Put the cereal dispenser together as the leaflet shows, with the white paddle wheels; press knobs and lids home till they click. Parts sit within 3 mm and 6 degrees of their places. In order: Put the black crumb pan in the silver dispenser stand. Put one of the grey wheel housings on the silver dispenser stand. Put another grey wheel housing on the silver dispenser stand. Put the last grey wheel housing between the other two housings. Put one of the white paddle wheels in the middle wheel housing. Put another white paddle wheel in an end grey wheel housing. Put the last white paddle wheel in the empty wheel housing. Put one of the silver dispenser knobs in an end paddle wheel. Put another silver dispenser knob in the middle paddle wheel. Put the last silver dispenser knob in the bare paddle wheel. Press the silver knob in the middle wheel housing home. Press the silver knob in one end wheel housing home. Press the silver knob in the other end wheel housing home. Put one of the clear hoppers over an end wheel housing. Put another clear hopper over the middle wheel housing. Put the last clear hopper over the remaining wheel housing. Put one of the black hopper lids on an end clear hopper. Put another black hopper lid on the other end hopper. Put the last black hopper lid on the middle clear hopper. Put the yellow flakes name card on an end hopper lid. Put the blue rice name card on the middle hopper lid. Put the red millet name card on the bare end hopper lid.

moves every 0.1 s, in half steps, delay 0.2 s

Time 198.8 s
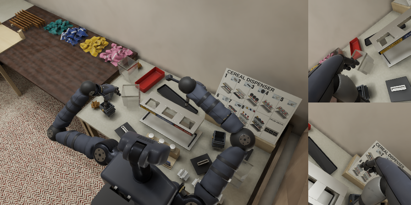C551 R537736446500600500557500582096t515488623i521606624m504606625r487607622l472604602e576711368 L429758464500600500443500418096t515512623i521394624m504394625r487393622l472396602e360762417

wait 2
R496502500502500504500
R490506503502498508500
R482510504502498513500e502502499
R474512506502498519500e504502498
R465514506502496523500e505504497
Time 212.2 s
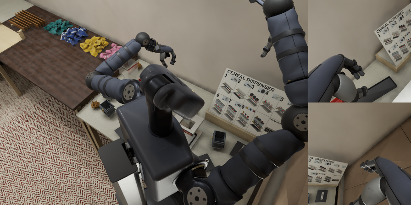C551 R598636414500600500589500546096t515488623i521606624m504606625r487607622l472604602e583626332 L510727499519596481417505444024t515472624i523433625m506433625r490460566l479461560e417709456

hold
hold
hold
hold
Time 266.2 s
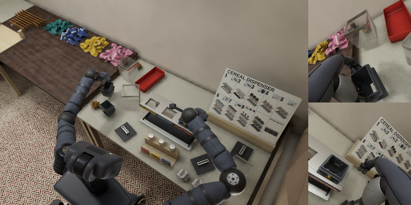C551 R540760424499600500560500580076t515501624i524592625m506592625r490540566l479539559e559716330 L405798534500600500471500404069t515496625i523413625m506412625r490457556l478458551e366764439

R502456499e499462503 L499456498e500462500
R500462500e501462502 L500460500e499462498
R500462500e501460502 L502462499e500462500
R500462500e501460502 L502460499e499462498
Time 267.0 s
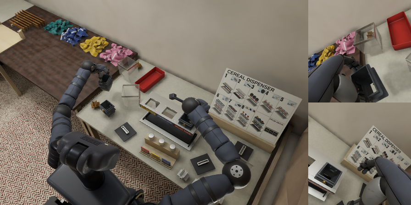C551 R540741424500600501560500580076t515501624i524592625m506592625r490540566l479539559e559698330 L405780533500600500471500404069t515496625i523413625m506412625r490457556l478458551e366747439

R500464500e501462502 L500462500e499464498
R500466500e501464502 L500464500e499464498
R499476498e501468502 L499476498e498468496
hold
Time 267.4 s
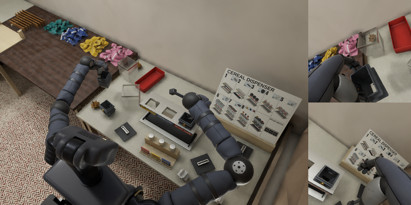C551 R540733424499600501560500580076t515501624i524592625m506592625r490540566l479539559e559691330 L405772534500600500471500404069t515496625i523413625m506412625r490457556l478458551e366739439

R502498499 L500498500
hold
hold
hold
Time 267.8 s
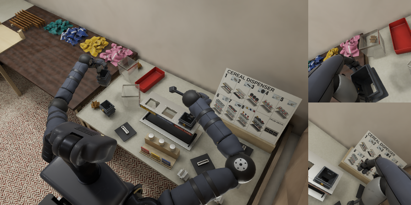C551 R540732424499600501560500580076t515501624i524592625m506592625r490540566l479539559e559689330 L404771533500600500471500404069t515496625i523413625m506412625r490457556l478458551e366737438

L515488490496496497500
L536478482490492494500
L559470471482488491500
L577464462477482489500
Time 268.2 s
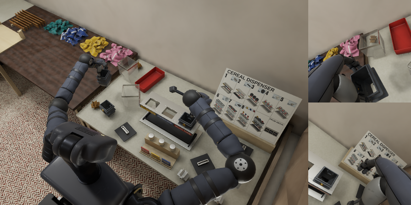C551 R540732424500600501560500580076t515501624i524592625m506592625r490540566l479539559e559689330 L408769532502600497473497404069t515496625i523413625m506412625r490457556l478458551e367737439

L587462455475478490500
L590464451475478494500
L590468447474476497500
L592474446477474498500
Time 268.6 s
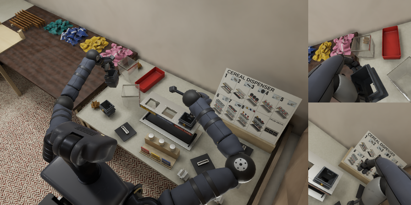C551 R540732424499600501560500580076t515501624i524592625m506592625r490540566l479539559e559689330 L423762523510598482485484402069t515496625i523413625m506412625r490457556l478458551e377735442

L592480443479472502500
L593486441480470505500
L591488440484468508500
L588490439486466512500
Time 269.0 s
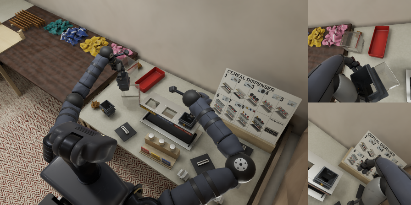C551 R540732424500600501560500580076t515501624i524592625m506592625r490540566l479539559e559689330 L446757509516593468507466406069t515496625i523413625m506412625r490457556l478458551e392734444

L583492441491466513500
L577496444495466516500e572486493
L570496448500466518500
L565496450504466518500e556476492
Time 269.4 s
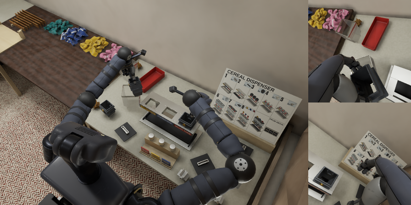C551 R540732424499600501560500580076t515501624i524592625m506592625r490540566l479539559e559689330 L462756498516592465531462413069t515496625i523413625m506412625r490457556l478458551e408732443

L559498453508468516500e538456501
L551500459511468517500e530440503
L541500466514470515500e531444500
L534502470519472515500e533454495
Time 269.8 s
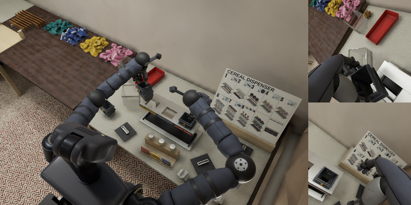C551 R540732424499600501560500580076t515501624i524592625m506592625r490540566l479539559e559688330 L477755487511596474559473424069t515496625i523413625m506412625r490457556l478458551e418724443

L526506476523474515500e532460493
L517510480525476514500e530468492
L511520486524480513500e522488489
L506532490521486510500e520504490
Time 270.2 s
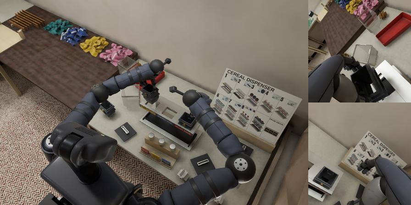C551 R540732424499600501560500580076t515501624i524592625m506592625r490540566l479539559e559688330 L482757483504599489573489433069t515496625i523413625m506412625r490457556l478458551e424715442

L503542496512492505500t502477499e513510494
L501544497e508508498
L500528500e502504499
hold
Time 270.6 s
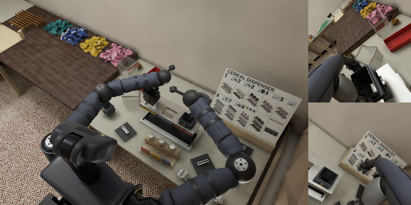C551 R540732424499600501560500580076t515501624i524592625m506592625r490540566l479539559e559689330 L483764481499600501579502439069t515496625i523413625m506412625r490457556l478458551e427716440

hold
L499498498
hold
L500504500
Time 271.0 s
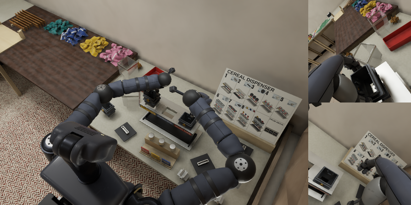C551 R540732424499600501560500580076t515501624i524592625m506592625r490540566l479539559e559688330 L483767481499600501579502439069t515496625i523413625m506412625r490457556l478458551e427716440

L499508498
L501508497
L501508497
L501508497
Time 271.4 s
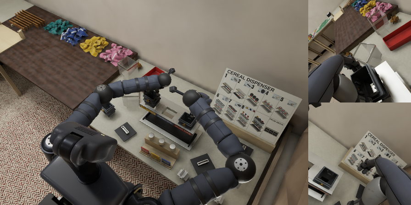C551 R540732424499600501560500580076t515501624i524592625m506592625r490540566l479539559e559688330 L483768481499600501579501439069t515496625i523413625m506412625r490457556l478458551e427717440

L501510497498500501500
L499510498
L500510500
L500510500
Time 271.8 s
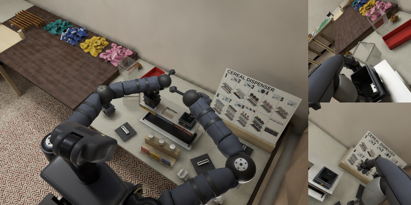C551 R540732424499600501560500580076t515501624i524592625m506592625r490540566l479539559e559688330 L483770481499600500579501439069t515496625i523413625m506412625r490457556l478458551e428718440

L500510500
L499508498
L499508498
L500510500
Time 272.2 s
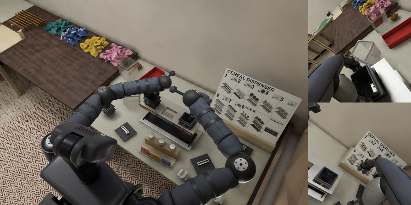C551 R540732424499600501560500580076t515501624i524592625m506592625r490540566l479539559e559688330 L483772481499600500579501439069t516497625i523413625m506412625r490457556l478458551e428720439

L500510500
L500510500
L499510498
L499510498
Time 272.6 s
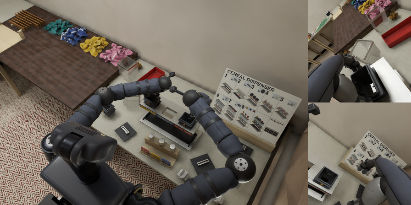C551 R540732424499600501560500580076t515501624i524592625m506592625r490540566l479539559e559688330 L483774481499600500579501439069t516497625i523413625m506412625r490457556l478458551e428721439

L500510500
L500510500
L500508500
hold
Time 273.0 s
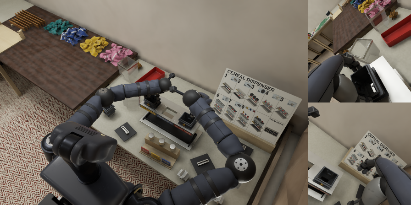C551 R540732424499600501560500580076t515501624i524592625m506592625r490540566l479539559e559688330 L483777481499600500579501439069t516497625i523413625m506412625r490457556l478458551e428722439

hold
L498504501t500482500i500509500m499509499
Lt500494500i500503500m500503500
L500502500t500501500i500499500m500499500
L500500500t500502500i500498500m500497500
L500500500500500500500t500503500i500497500m500496500
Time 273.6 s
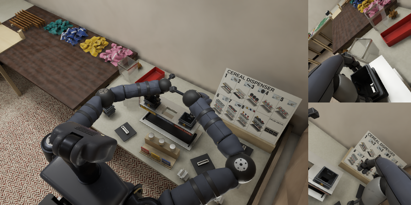C551 R540732424499600501560500580076t515501624i524592625m506592625r490540566l479539559e559688330 L483777481499600500579501439071t515498624i524412625m506412625r490457556l478458551e428722439

Lt500504500i500496500m500496500
Lt500509500i500491500m500491500r500502504l500502504
Lt500507500i500492500l500501503
Lt500502500r500502507l501502506
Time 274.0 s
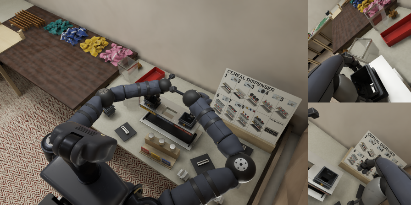C551 R540732424499600501560500580076t515501624i524592625m506592625r490540566l479539559e559688330 L483778481499600500579501439087t515506625i524404626m506404626r490458558l478459553e428722439

Lr500501504l500500503
L497500499r500500504l500500503
Lr500500502l500500502
Lr500500502
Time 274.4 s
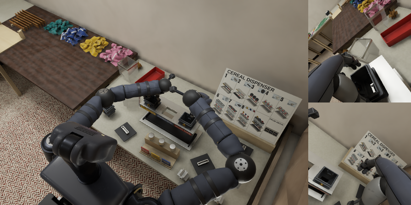C551 R540732424499600501560500580076t515501624i524592625m506592625r490540566l479539559e559688330 L483778481499600500579501439090t515506625i524401625m506401625r490459563l478460557e428722439

L500500500r500500502
Ll501500501
Lr500501501
L500488500t500499500
L500468500t500486502i500507501m500507500r500500499
L496448500500502500500t500497500i500503500m500503500r499500500l500501501e489468510
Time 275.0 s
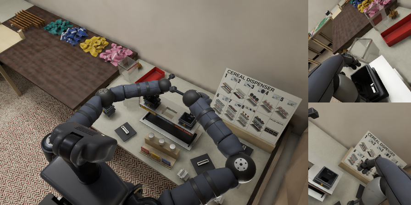C551 R540732424499600501560500580076t515501624i524592625m506592625r490540566l479539559e559688330 L483777481499600500579501439089t515505625i524401625m506401625r490460566l479460559e428722439

L489436501500506500500t500488501i500506501m500506500r500500499l500501500e478452515
L476442505500514500500t501472498i499514501m500514499r500500497l500500498e464448522
L464464509500524500500t500499500i500501500m500503500r501500500l501500500e436454525
L450486511500530500500t499513498i500495499m500495500r500500501l500500501e419468526
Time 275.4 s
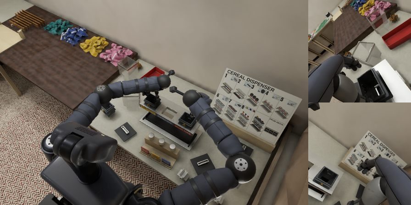C551 R540732424499600501560500580076t515501624i524592625m506592625r490540566l479539559e559688330 L482766481499600501577501437073t515495626i524407626m506407625r490460565l479461559e423713442

L443500510497536499500e410482525
L438508510497538499500i500496499
L439512512500538500500
L439514512500540500500
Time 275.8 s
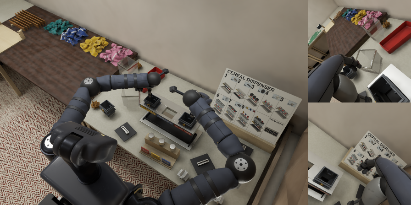C551 R540732424499600501560500580076t515501624i524592625m506592625r490540566l479539559e559688330 L469764483499600500557500418080t515501624i523405626m506405625r490460566l478461560e405709447

L441516511500540500500
L441518511500538500500
L439518512500538500500
L439518512500538500500
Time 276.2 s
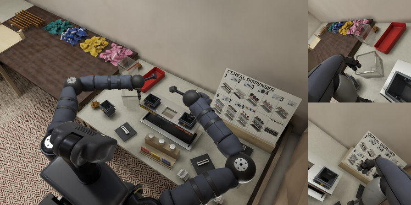C551 R540732424499600501560500580076t515501624i524592625m506592625r490540566l479539559e559688330 L458767486499600501534501406081t515502624i523405625m506405625r490460566l478461560e385710448

L438518510500538500500
L438520510497538499500
L439520512497540499500
L439520512500540500500
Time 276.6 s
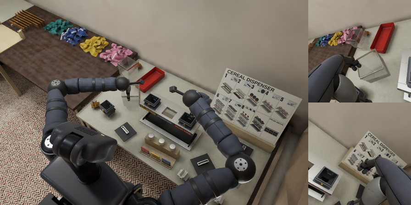C551 R540732424499600501560500580076t515501624i524592625m506592625r490540566l479539559e559688330 L445771488499600501506501400081t515502624i523405625m506405625r490460566l478461560e366711444

L439520512502538499500
L441522511500538500500
L441524511500538500500
L439524512499538498500
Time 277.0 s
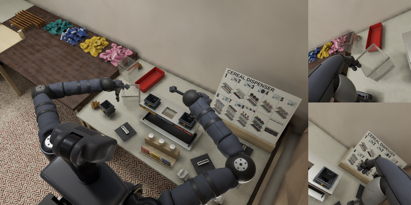C551 R540732424499600501560500580076t515501624i524592625m506592625r490540566l479539559e559688330 L432776491500600501477500403081t515502624i523405625m506405625r490460566l478461560e350712436

L439526512497540499500
L439530512498540501500
L441534511500540500500
L444544510500536500500
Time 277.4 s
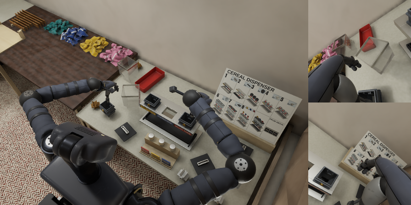C551 R540732424499600501560500580076t515501624i524592625m506592625r490540566l479539559e559688330 L419781493500600499450499414081t515502624i523405625m506405625r490460566l478461560e340712429

L451556509500530500500
L467562505502522499500
L484558503502512499500
L496540502
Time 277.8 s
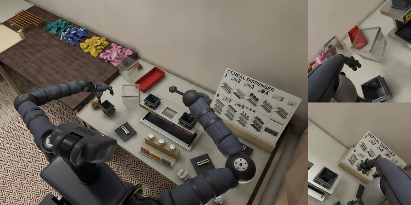C551 R540732424499600501560500580076t515501624i524592625m506592625r490540566l479539559e559688330 L407793496500600500430500429081t515502624i523405625m506405625r490460566l478461560e338714427

L500518500
hold
hold
hold
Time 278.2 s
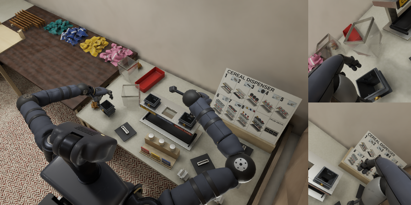C551 R540732424499600501560500580076t515501624i524592625m506592625r490540566l479539559e559688330 L407799496500600500428500430081t515502624i523405625m506405625r490460566l478461560e339715428

L501514497t500493500i500505500m500505500
L500530496
L500538496498500501500t500494500i500505500m500505500e515506513
L501536497t500494500i500505500m500505500
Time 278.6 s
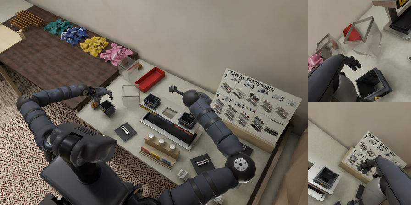C551 R540732424499600501560500580076t515501624i524592625m506592625r490540566l479539559e559688330 L407801495500600500428500430075t515498624i523408625m506408625r490460566l478461560e340716429

L502522499t500494500i500505500m500505500
L499510498501500502500t500495500i500505500m500505500
L500500500t500495500i500505500m500505500
Lt500496500i500505500m500505500
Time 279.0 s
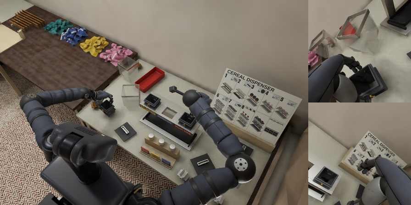C551 R540732424499600501560500580076t515501624i524592625m506592625r490540566l479539559e559688330 L407807495500600500428500430061t515490624i523414625m506414625r490460566l478461560e342717430

Lt500501500i500505500m500505500
Lt500499500i500501500m500501500
Lt501490500i500503500m500503500r500500499l501500499
Lt501480499i500506500m500506499r500500497l501500497
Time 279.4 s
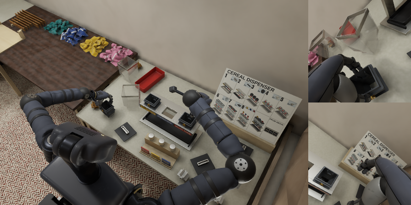C551 R540732424499600501560500580076t515501624i524592625m506592625r490540566l479539559e559688330 L407807495499600500428499430058t515491624i523418625m506418625r490460566l478461560e342717430

Lt501475497i499510499m500509498
Lt501478497m500511498r500500497l501500497
Lt501478496i499512499m500513497r500500497l501500497
hold
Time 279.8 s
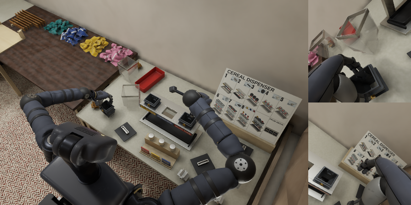C551 R540732424499600501560500580076t515501624i524592625m506592625r490540566l479539559e559688330 L407807495499600500428499430055t515487625i524418625m506417626r490460563l479461557e342717430

L500496500r500500497l500500498
L500480500
L502458499t502478497r500499497l500499498
L509434496
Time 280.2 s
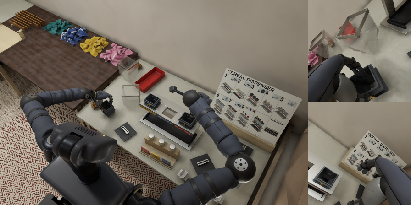C551 R540732424499600501560500580076t515501624i524592625m506592625r490540566l479539559e559688330 L407806495499600500428499430055t514488624i524418625m507417626r490460560l479461554e341716430

L522418489
L543414479500498500500r499499499l500499499
L559418471500496500500
L570424466500496500500
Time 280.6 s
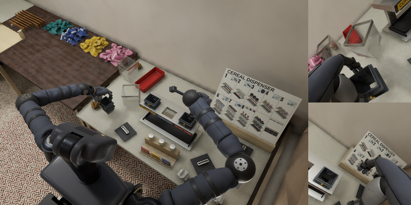C551 R540732424499600501560500580076t515501624i524592625m506592625r490540566l479539559e559688330 L410792494499600500428499430055t514488624i524418625m507417626r490459557l479460552e338713427

L575430463500496500500r500499499l500499499
L579434461
L582436462500496500500e535484530
L582438462498496501500e541482533
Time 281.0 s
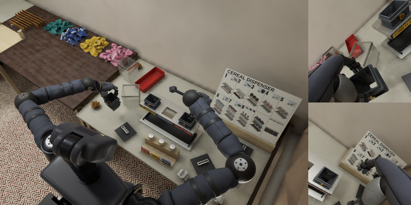C551 R540732424499600501560500580076t515501624i524592625m506592625r490540566l479539559e559688330 L425776486499600500431500428055t514488624i524418625m507417626r490458556l478459551e341711430

L582438462498496501500e547484532
L584442463500496500500e554480533
L587444464e564476535
L590446465500496500500e569480535
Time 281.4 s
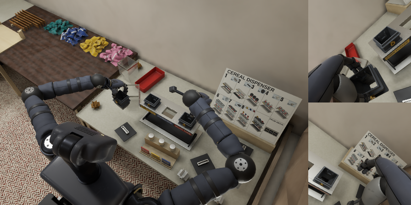C551 R540732424499600501560500580076t515501624i524592625m506592625r490540566l479539559e559689330 L445761477499600500433499426055t514488624i524418626m507417626r490458556l478458551e351707437

L590448465500496500500t503477497r500499500e577480534
L593456467500496500500e587478531
L597462470e591480526
L601470475502496499500e602478521
